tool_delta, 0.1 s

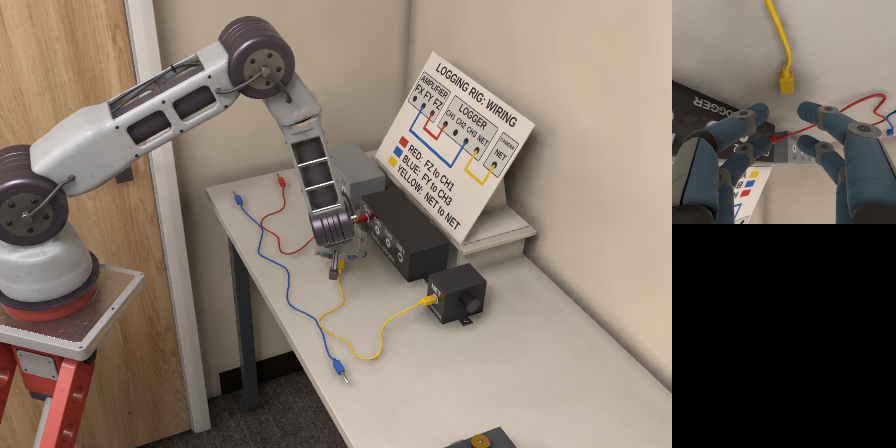R 13 1032 1389, 8 73 68, -99 1 11, 25, tips 19 -21 146, 18 21 147, -18 21 146, -18 -21 147. Base. Camera 1098, 0 57 82, 100 0 0

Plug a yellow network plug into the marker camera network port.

R505502509499500499499t500500500i500500500m500500500r500500500 B500500500
